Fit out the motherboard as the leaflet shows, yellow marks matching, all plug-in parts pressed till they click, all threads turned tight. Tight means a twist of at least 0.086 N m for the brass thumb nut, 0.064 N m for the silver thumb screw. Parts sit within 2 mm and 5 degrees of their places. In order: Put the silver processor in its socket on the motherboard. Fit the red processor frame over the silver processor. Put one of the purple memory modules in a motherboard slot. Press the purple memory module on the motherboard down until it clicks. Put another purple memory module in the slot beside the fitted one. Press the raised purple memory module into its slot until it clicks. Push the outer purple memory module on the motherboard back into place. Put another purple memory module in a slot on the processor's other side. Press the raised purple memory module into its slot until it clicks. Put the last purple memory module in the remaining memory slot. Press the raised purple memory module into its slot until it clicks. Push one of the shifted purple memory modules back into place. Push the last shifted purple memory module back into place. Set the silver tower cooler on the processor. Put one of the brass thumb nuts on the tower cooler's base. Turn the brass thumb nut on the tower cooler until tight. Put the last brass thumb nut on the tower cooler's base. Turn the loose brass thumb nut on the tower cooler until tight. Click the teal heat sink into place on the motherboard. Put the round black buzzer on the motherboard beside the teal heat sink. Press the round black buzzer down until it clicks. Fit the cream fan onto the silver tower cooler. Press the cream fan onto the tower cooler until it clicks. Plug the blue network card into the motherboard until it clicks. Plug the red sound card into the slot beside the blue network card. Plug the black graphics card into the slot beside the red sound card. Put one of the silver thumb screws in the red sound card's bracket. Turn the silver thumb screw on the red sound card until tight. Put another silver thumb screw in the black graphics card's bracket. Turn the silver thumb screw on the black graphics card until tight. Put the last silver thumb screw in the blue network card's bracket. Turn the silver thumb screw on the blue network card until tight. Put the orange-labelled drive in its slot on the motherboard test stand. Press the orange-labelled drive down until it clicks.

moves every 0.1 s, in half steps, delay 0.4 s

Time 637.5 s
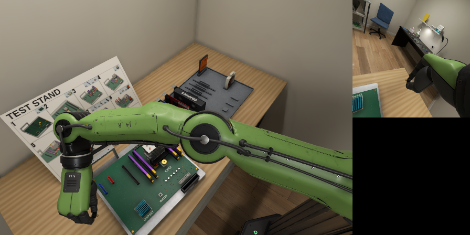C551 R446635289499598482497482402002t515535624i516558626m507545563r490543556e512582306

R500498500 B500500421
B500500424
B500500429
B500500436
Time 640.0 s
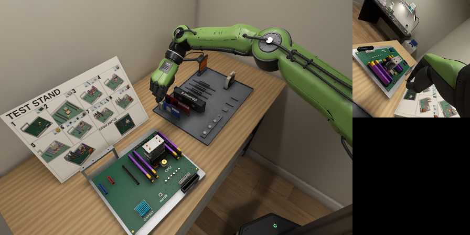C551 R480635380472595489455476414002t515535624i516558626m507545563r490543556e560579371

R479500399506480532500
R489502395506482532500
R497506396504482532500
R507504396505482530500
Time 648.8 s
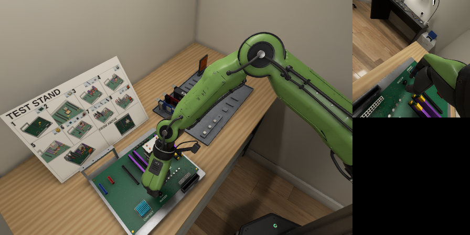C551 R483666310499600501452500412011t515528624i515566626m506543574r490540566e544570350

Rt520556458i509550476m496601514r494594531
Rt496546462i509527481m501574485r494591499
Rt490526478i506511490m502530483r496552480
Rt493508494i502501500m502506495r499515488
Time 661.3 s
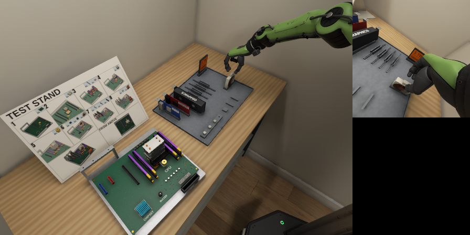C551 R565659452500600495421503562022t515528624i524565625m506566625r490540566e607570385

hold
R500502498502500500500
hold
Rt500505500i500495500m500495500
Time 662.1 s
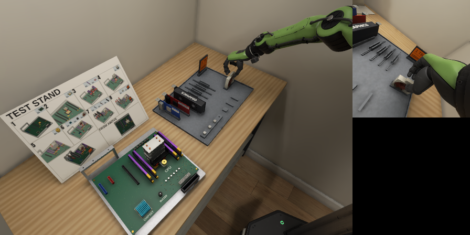C551 R564663451500600501422499562022t515529624i524565625m506566625r490540566e609572384

Rt500504500i500494500m500495500
Rt500500499i500499500m500495500
R500500500t500507498i499496499m500498499
Rt501516495i498493497m500495497r500500497
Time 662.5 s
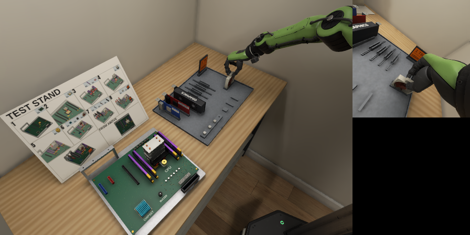C551 R564663451500600501422499562009t515535625i524558626m506559625r490540566e609572384

Rt502524491i498489495m499492495
Rt503524491i497488495m499490495r500500497
Ri497487495r500500497
Rr500500497
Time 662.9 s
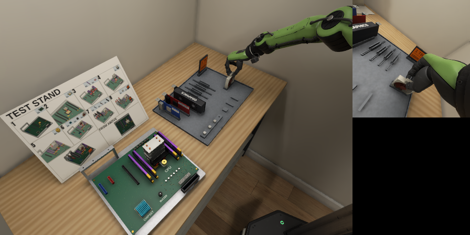C551 R564663452500600501422499562006t515534625i524556626m506556626r490540566e609572384

Rr500500497
Rr500501497
hold
Rr500501497
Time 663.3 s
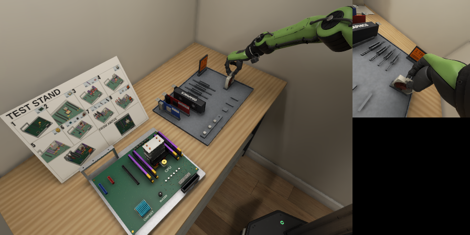C551 R564663452500600501422499562005t515536624i523556626m506556625r490540562e609572384

hold
hold
R500496498r500501499
R500484498e500482500
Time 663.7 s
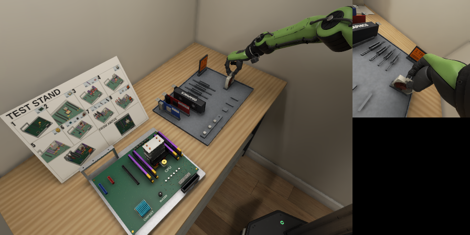C551 R564663452500600501422499562005t515536624i524556626m506556625r490541558e609572384

R500472498e500472500
R502472498e500472500
R502482498
hold
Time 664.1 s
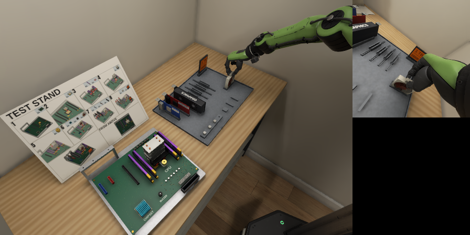C551 R564662452500600501422499562005t515536624i524556626m506556625r490542556e609572384

hold
hold
hold
R460486500508496502500
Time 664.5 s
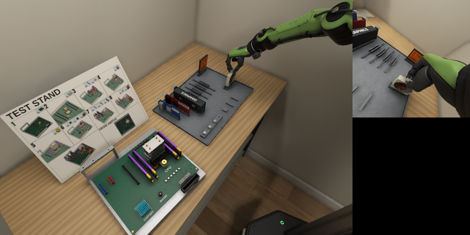C551 R565658451500600501422499562005t515536624i524556626m506556625r490542556e609567384

R418472502518492507500
R398466499520490507500
R400468493520490507500
R403466487520492509500
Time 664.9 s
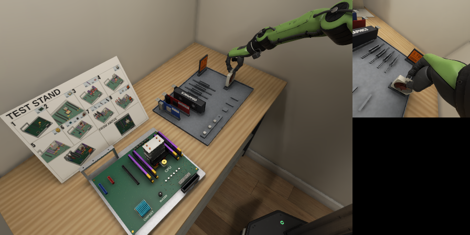C551 R564658452500600502422499562004t515536624i524556626m506556625r490542556e609567384

R405466481520492509500
R405468471518492509500
R408470463516494509500
R410472456515494511500
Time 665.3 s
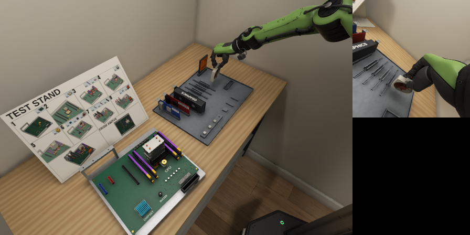C551 R545652452495599514418488556004t515536624i524556626m506556625r490542556e602565384

R412472448514494511500
R419472440512496509500
R423472434510496508500
R429472429508496508500
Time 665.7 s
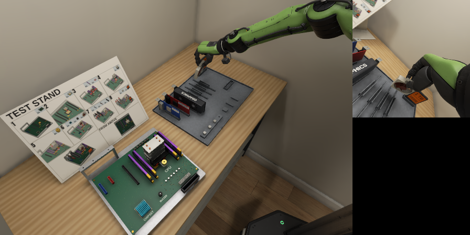C551 R523644446487595527416475549004t515536624i524556626m506556625r490542556e595562383

R434472423508496508500
R440472419506498508500
R448472415504498510500
R454468410504498508500
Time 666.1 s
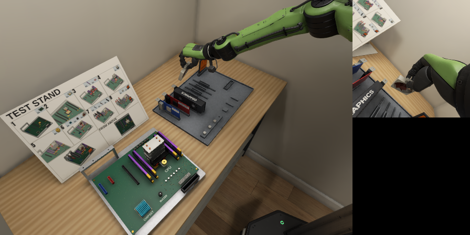C551 R506638433480592535417465543004t515536624i524556626m506556625r490542556e592561382

R460468408502498508500
R468468406500500508500m500489494r500501500
R475466405500500508500
R483462403500500508500
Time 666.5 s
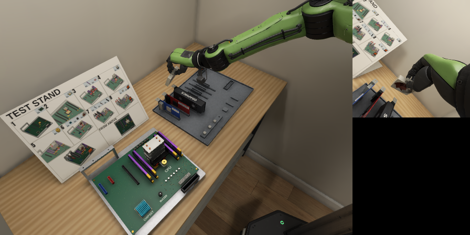C551 R493632415473589538419458541004t515536624i524556626m506556625r490542556e590561381

R489460403498500508500
R495460404496502508500
R501460404496502508500
R507460404494502506500
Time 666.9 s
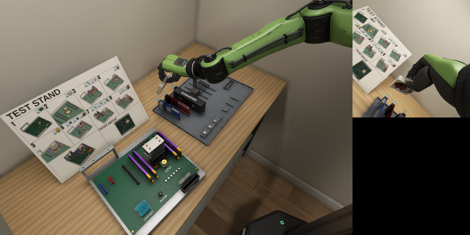C551 R487625395469587538421454540004t515536624i524555626m507556625r490543556e589564380

R513458406492504506500
R519460405488506505500
R523464407486508503500
R522478409480510499500
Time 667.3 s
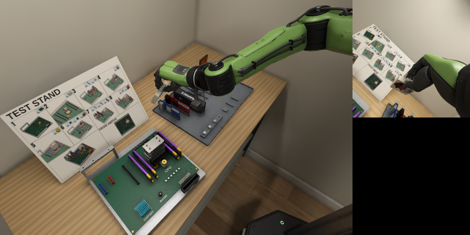C551 R486616375465586536424451543004t515536624i524555626m508556625r490543556e588569379

R520496413476514493500
R507526428473514487500
R495552444473514481500
R486576457477512477500
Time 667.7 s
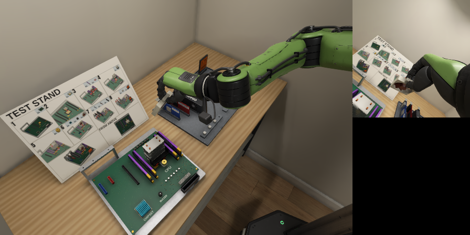C551 R490608355464589529428454551004t515536624i524555626m508556625r490543556e586579374

R482588463479510475500
R481596469481508475500
R479594479485506477500
R466580506493504484500
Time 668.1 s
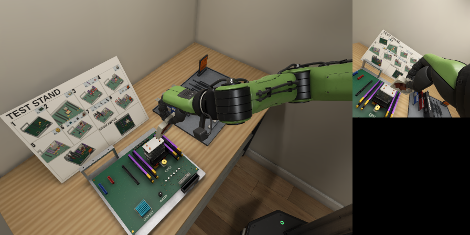C551 R491615340477596514430473566004t515536624i524555626m508556625r490543556e581597357

R452560532498502490500
R466532530
hold
R500496504t504523491m498488494
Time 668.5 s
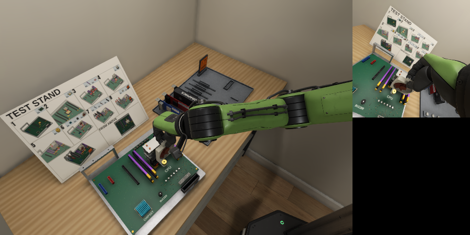C551 R488633334493600503430493571004t515536624i524555626m508556625r490543556e576606342

hold
R500496502
R498486506500504502500
R496474510500508502500
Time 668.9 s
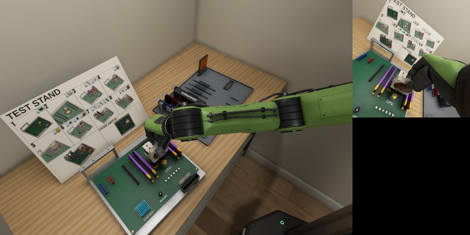C551 R482642339498600502431497572004t515536624i524555626m508556625r490543556e572606338

R498476506
hold
hold
R500500500
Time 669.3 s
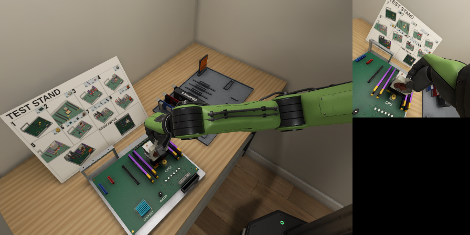C551 R482640340497600503432496573004t515536624i524555626m507556625r490543556e572605339

hold
R500500500500502500500
R500498500500500500500
R500498498502498500500
R500500498502496502500
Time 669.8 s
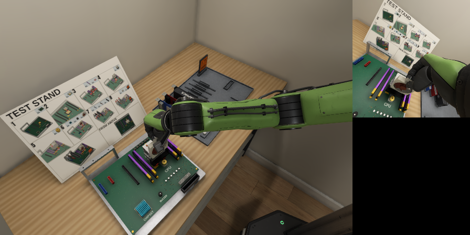C551 R481638340497600503433496574004t515536624i524555626m507556625r490543556e571604339

hold
hold
Rt505523490i498489495m498488493
hold
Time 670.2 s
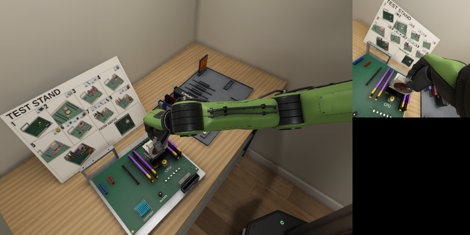C551 R481637340497600503433496574004t515536624i524555626m507556625r490543556e571604339

R500504498e496508500
R500514500e496520500
R500524500e498528500
R498524500e498524498
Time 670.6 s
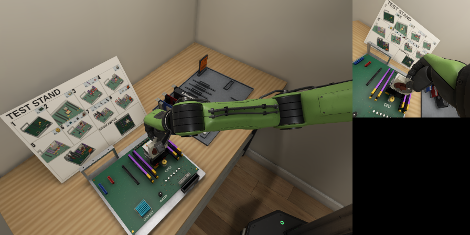C551 R481638340496600503432495573004t516536624i524556626m507556625r490543556e571604340

R500514500e498514498
hold
hold
Rt503522491m499489494
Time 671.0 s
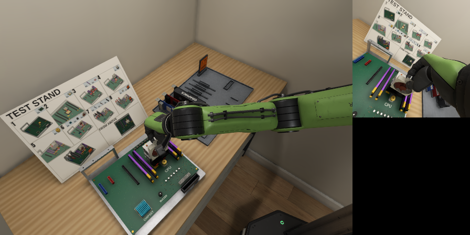C551 R481641340496600503432495574004t516537624i525556626m506556625r490543556e571608340

R500500500
hold
R500494500502496502500
R502490498504492502500
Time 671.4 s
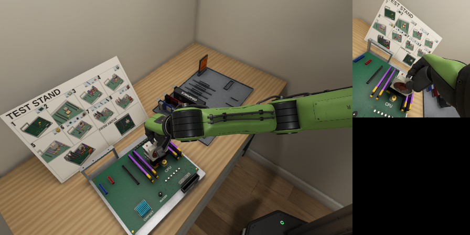C551 R481642340496600503432495574004t516537624i525556626m506556625r490543556e571610340

R502490500504494502500
R502496500
hold
hold
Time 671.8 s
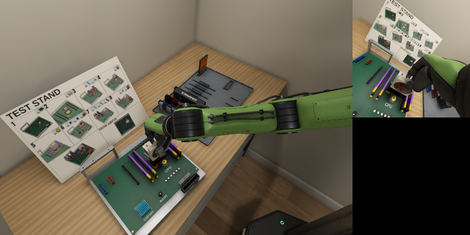C551 R481642340495600504431494572004t516537624i525556626m505556625r490543556e571610340

hold
hold
hold
hold
R500502500i496487495
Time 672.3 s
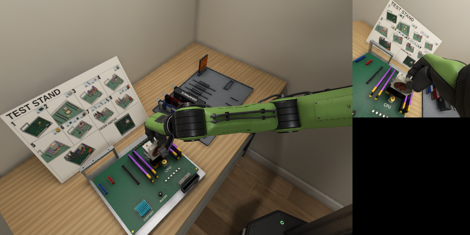C551 R481641340495600505430493571004t516537624i525556626m505556625r490543556e572610341

hold
R500504500e500506500
R500506500e500508500
R500506500e500508500
R500506500e500508500
R500508500e500508500
R500508500e500508500
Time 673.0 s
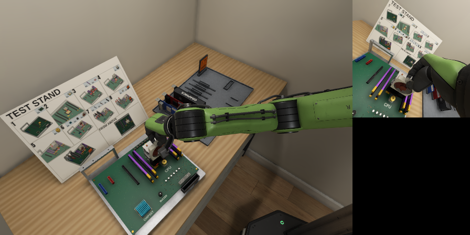C551 R482642340495600505430493571004t516537624i523556626m505556625r490543556e572610341

R500508500t503522492e500508500
R500510500e502510500
R500510500e502510500
R502510500e502510500
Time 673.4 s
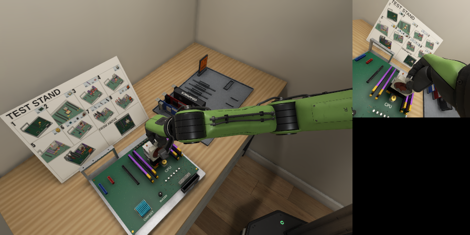C551 R481643340495600505430493571004t516537624i523556626m505556625r490543556e572612341

R502510500e502510500
R500510500e500510500
R500508500e500510500
R500508500e500508500
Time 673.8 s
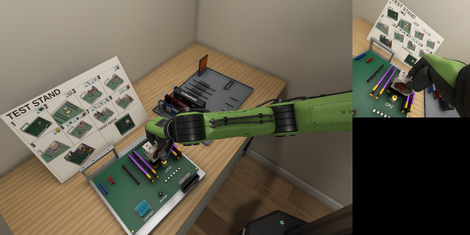C551 R481646340495600505430493571004t515536624i523556626m505556625r490543556e572614341

R500506500e500508500
R500506500
R500506500
R500506500t502522492m500489495
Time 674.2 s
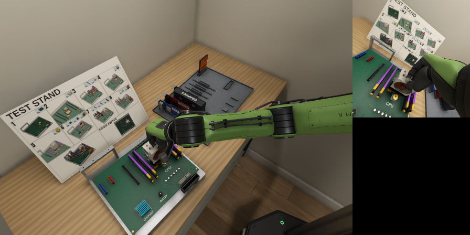C551 R481648340495600505430493571004t515536624i523556626m505556625r490543556e572617341

R502504500e502506502
R502502500
hold
hold
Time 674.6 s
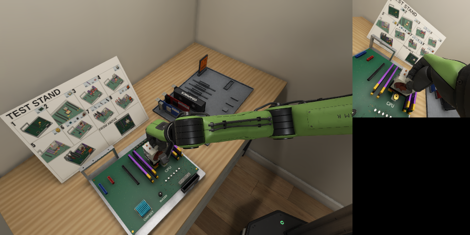C551 R481649340495600505430493571004t515536624i523556626m505556625r490543556e572618341

hold
Rt501514495i499492497m500493496
Rt500502499i500499499m500499499
R500502502t500499500i500501500m500501500
Rt500498500i499503500m500502500
Rt500497500i499504500m500504500
Rt500495500i500506500m500506500r500499501
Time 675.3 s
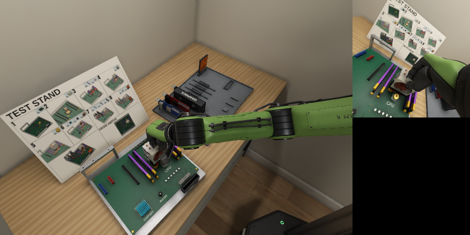C551 R482649340495600505430493571005t515536625i523556626m506556625r490543556e572618341

Ri501506500r500499505
Rt500498500i501505500r500497506
Ri501504500m501501500r500498507
Ri501502500m501501500r500499505
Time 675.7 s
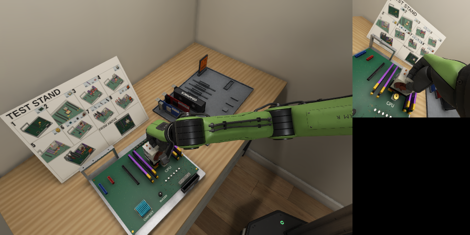C551 R482649340495600505430493571010t515534625i523559626m506559625r490543556e572618341

Ri500499500
R500498498t500501500i500498500r500500502
R498494498
R498490498m500499500
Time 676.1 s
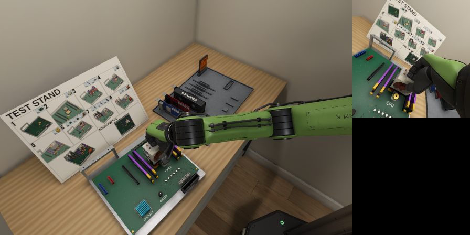C551 R482649340495600505430493571019t515530625i524565625m506563625r490540563e572618341

R500484500502500500500i500499500
R500478500
R500478500502500500500
R500486498
